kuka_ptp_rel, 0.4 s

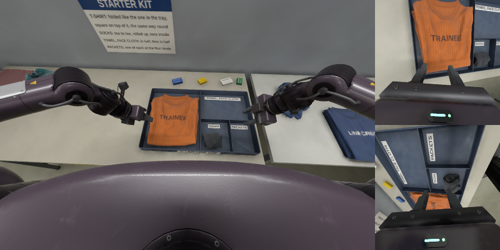R joints 98 84 -107 124 -62 3 39, 405 -269 220, 18 32 -93, -98 3 -18, 47. L joints 102 73 -112 132 -59 -9 -43, 399 195 221, 24 -26 -93, -18 -96 22, 54. Torso joints 845. Base. Head 0 63. Camera 117 -1 716, 45 0 -89, 0 -100 0

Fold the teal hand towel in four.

R: PTP_REL {A1 0.00, A2 -1.77, A3 0.30, A4 0.63, A5 -0.34, A6 -2.02, A7 1.79}
R: GRIP(49.7)
L: PTP_REL {A1 0.01, A2 4.99, A3 0.85, A4 -2.29, A5 -1.86, A6 2.17, A7 1.55}
L: GRIP(50.5)
